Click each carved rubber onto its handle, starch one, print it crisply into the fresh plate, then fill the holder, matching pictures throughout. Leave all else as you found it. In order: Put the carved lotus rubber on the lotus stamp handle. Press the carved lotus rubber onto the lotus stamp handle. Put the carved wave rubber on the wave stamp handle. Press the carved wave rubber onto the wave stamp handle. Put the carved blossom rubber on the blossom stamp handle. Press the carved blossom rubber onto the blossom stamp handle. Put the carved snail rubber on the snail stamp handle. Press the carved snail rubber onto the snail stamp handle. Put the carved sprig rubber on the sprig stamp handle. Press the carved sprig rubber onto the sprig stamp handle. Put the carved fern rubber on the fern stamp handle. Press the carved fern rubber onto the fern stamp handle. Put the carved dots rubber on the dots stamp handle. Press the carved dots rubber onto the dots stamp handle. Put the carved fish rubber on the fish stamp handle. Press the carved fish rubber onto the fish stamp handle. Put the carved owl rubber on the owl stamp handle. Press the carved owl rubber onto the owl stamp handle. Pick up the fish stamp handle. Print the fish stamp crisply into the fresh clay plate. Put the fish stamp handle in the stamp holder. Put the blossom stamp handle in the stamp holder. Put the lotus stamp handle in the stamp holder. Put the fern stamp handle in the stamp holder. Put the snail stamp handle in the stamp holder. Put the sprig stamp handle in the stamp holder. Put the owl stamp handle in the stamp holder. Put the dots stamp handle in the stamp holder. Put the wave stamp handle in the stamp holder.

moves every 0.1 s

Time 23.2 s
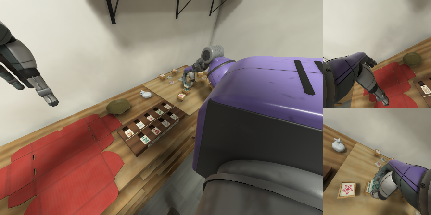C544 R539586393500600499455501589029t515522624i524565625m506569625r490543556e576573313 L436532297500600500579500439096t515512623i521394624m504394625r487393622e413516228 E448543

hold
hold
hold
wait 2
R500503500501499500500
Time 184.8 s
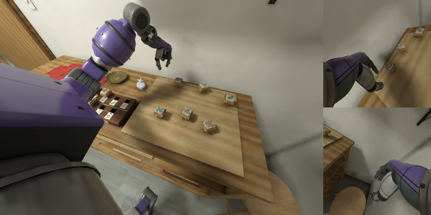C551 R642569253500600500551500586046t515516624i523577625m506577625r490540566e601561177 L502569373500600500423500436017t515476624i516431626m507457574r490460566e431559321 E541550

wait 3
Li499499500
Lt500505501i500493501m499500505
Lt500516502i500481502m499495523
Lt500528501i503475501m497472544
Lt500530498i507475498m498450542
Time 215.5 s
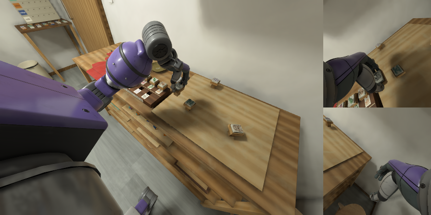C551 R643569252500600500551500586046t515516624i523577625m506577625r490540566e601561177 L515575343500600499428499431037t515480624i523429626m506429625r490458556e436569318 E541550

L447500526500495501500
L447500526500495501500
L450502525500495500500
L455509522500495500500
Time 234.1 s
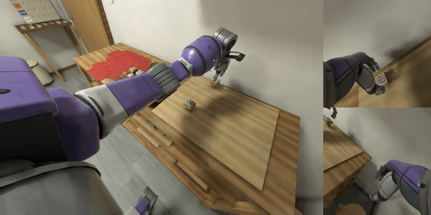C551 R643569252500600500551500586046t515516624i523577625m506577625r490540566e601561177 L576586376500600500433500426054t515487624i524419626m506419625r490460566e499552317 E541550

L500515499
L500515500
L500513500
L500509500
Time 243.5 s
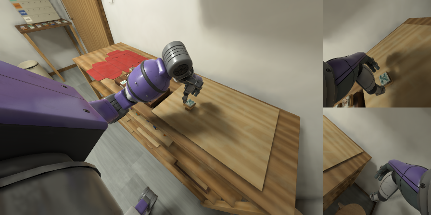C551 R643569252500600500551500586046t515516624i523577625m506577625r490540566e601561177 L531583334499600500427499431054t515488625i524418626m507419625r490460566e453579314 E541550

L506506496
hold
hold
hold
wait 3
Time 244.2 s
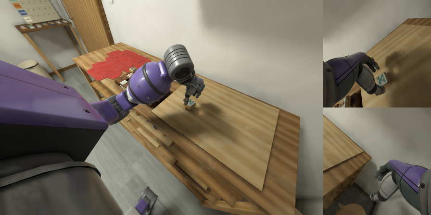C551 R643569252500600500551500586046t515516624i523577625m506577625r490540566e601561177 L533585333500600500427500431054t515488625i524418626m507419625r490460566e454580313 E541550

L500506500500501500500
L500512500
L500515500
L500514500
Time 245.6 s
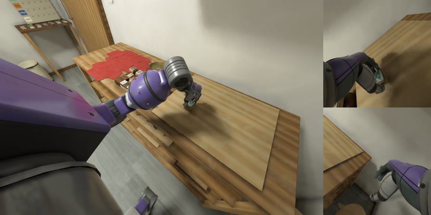C551 R643569252500600500551500586046t515516624i523577625m506577625r490540566e601561177 L533593334500600500427500432044t516483625i524424626m507424625r490460566e451583310 E541550

Lt499496500i500506500m500505500
Lt499500500i500502500m500505500
Lt500496499i499503499m500501499
Lt501488498i499506499m499504499r500500498
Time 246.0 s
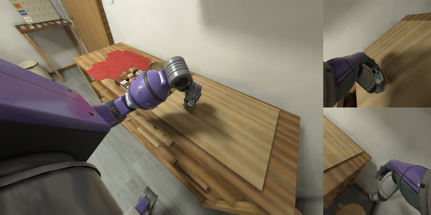C551 R643569252500600500551500586046t515516624i523577625m506577625r490540566e601561177 L533593333500600500427500432040t515483625i524428626m507428625r490460566e451583310 E541550

Lt502479496i499509498m499507498r500500497
L500498500t502479495i499511497m499509497r500500497
L500489499t502479495i499512497m500510497r500500497
L499477500r500500497
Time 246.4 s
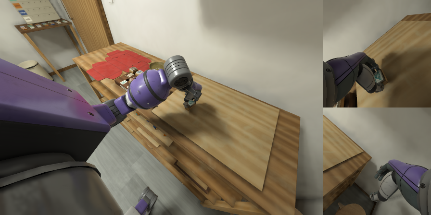C551 R643569252500600500551500586046t515516624i523577625m506577625r490540566e601561177 L533591333500600500427500432037t515480624i524428625m506428625r490460562e452583310 E541550

L493465504r500500497
L484457511r500499497e498477520
L470468520500499500500e476474518
L457482529500498500500e458479509
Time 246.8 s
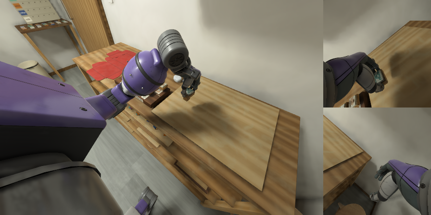C551 R642569252500600500551500586046t515516624i523577625m506577625r490540566e601561177 L526577338500600500427500432037t515480624i524428625m507428625r490459558e449575317 E541550

L450494532500497500500r500499498
L449499532500497500500
L449501533500497501500
L450500533500498501500r500499499
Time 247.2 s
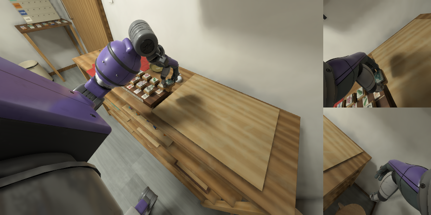C551 R643569252500600500551500586046t515516624i523577625m506577625r490540566e601561177 L505575351500600500430500429037t515480624i524428625m507428625r490458557e430569315 E541550

L450500533500498500500
L449500534500497500500e472494486
L448500534500497500500e478496487
L449500533500497501500e483496490
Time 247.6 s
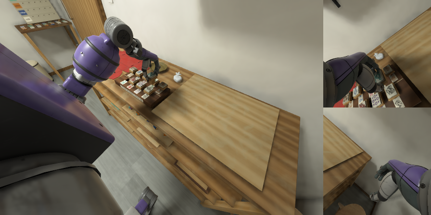C551 R643569252500600500551500586046t515516624i523577625m506577625r490540566e601561177 L485575365501600500432500427037t515480624i524428625m507428625r490457556e418566309 E541550

L449500533500497501500e487495493
L449500533501497501500
L449500533501497501500
L450501533
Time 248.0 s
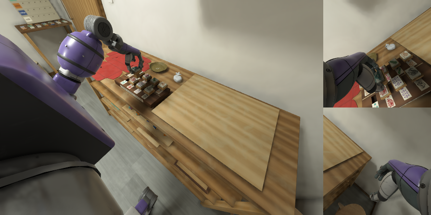C551 R643569252500600500551500586046t515516624i523577625m506577625r490540566e601561177 L466575377500600500435500424037t515480624i524428625m507428625r490457556e413564307 E541550

L457508529500498500500
L465517523500498500500
L478524514
L491524506
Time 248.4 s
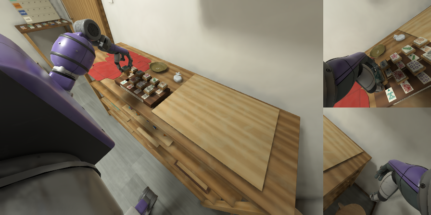C551 R643569252500600500551500586046t515516624i523577625m506577625r490540566e601561177 L448581388501600499437500423037t515480624i524428625m507428625r490457556e412563307 E541550

L498517501
hold
hold
hold
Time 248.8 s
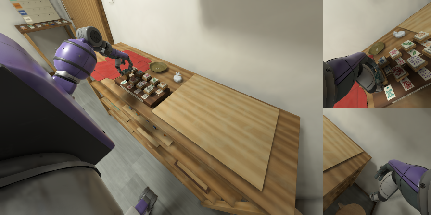C551 R643569252500600500551500586046t515516624i523577625m506577625r490540566e601561177 L448586388500600500437500423037t515480624i524428625m507428625r490457556e412565306 E541550

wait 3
L500501500
L499502500
L499504500
L499505500
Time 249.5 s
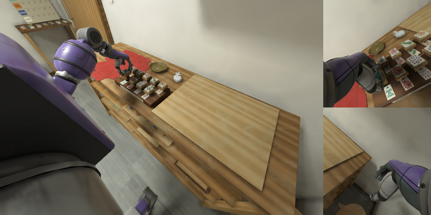C551 R643569252500600500551500586046t515516624i523577625m506577625r490540566e601561177 L447586388500600500437500423037t515480624i524428625m507428625r490457556e412565306 E541550

L500506500
L500506500
L500506500
L500507500
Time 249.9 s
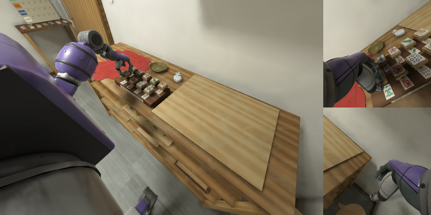C551 R643569252500600500551500586046t515516624i523577625m506577625r490540566e601561177 L447589388500600500437500423037t515480624i524428625m507428625r490457556e412566305 E541550

L500507500
L500506500
L500505500
L500505499
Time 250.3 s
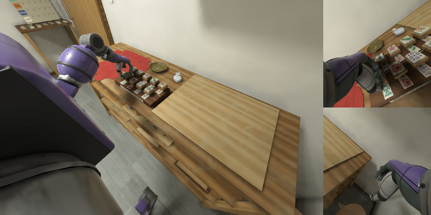C551 R643569252500600500551500586046t515516624i523577625m506577625r490540566e601561177 L447591388500600500437500423037t515480624i524428625m507428625r490457556e412567304 E541550

L500504499
L500503500
L500502500
hold
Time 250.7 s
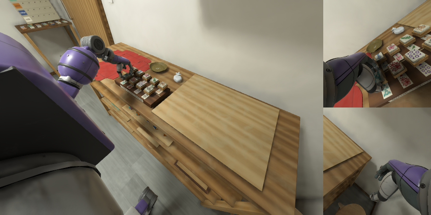C551 R643569252500600500551500586046t515516624i523577625m506577625r490540566e601561177 L447593388500600500437500423037t515480624i524428625m507428625r490457556e413568304 E541550

hold
hold
Lt501489498i499506499m500505498
L500499500t501500500i500501500m500501500
Lt500501500i500499500m500499500
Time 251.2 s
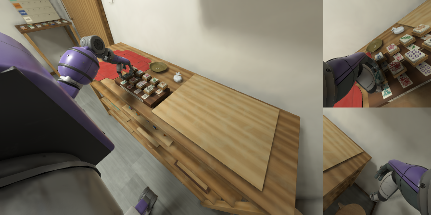C551 R643569252500600500551500586046t515516624i523577625m506577625r490540566e601561177 L447593388500600500437500423039t515482624i524428626m507428625r490457556e413568304 E541550

Lt500501500i500498500m500498500
Lt500501500i500498500m500498500
Lt500502500i500497500m500497500
Lt500501500i500499500m500499500
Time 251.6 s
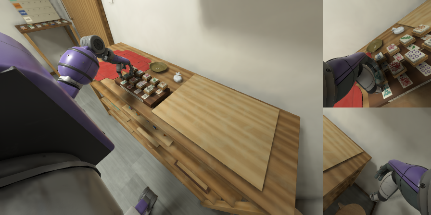C551 R643569252500600500551500586046t515516624i523577625m506577625r490540566e601561177 L447593388500600500437500423044t515484624i524425626m507425625r490457556e413568304 E541550

L500493500t500505500i500494500m500494500r500501503
L500483500t500510500i500489500m500489500r500502506
L501470499t500511500i500487500m500487500r500502506
L501461496r500501506
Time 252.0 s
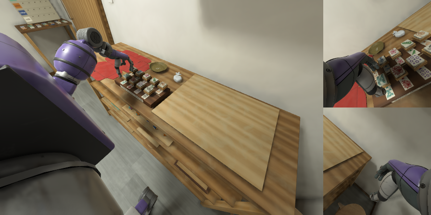C551 R643569252500600500551500586046t515516624i523577625m506577625r490540566e601561177 L448586388500600500437500423062t515492625i524415626m507415625r490459561e412565305 E541550

L503456486500498500500i499496500
L505457474500497500500r500500503
L507463465500496500500
L507470462500495500500
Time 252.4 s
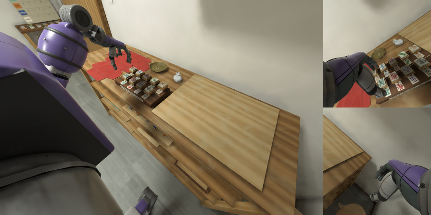C551 R643569252500600500551500586046t515516624i523577625m506577625r490540566e601561177 L450567377500600501440501420070t515496624i523410626m507411625r490460566e409562305 E541550

L507477465499495500500
L506481470499496500500
L504486477
L503490483499498500500
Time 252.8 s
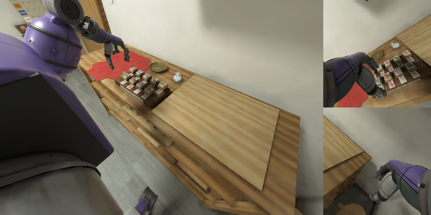C551 R643569252500600500551500586046t515516624i523577625m506577625r490540566e601561177 L452560366500600501444501417070t515496624i523410626m507411625r490460566e408563303 E541550

L502494490
hold
hold
hold
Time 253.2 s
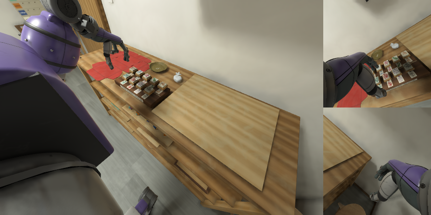C551 R643569252500600500551500586046t515516624i523577625m506577625r490540566e601561177 L452559364500600500445500416070t515496624i523410626m507411625r490460566e408563303 E541550

hold
hold
hold
hold
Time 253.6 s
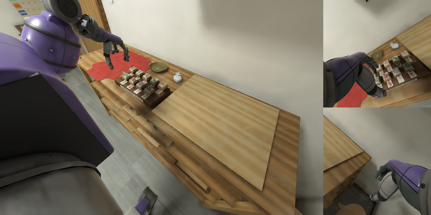C551 R643569252500600500551500586046t515516624i523577625m506577625r490540566e601561177 L452559364500600500445500416070t515496624i523410626m507411625r490460566e408563303 E541550

hold
hold
hold
hold
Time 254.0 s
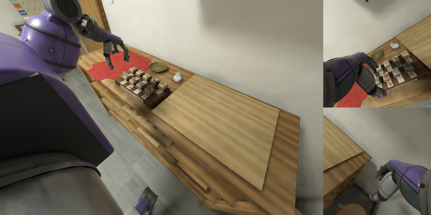C551 R643569252500600500551500586046t515516624i523577625m506577625r490540566e601561177 L452559364500600500445500416070t515496624i523410626m507411625r490460566e408563303 E541550

done
